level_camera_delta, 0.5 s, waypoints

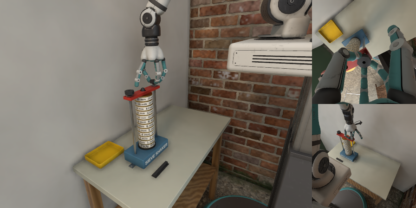R -19 191 778, 0 100 0, 86 0 -52, 30, tips 0 -22 145, 89 -29 145, 13 19 146, -13 20 146, -89 -29 145. Base. Camera 543, -2 37 93, 100 4 0

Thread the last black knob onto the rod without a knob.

R500503500500544500485t500514493i500500500m490489493r508492495l500500500 B500500500
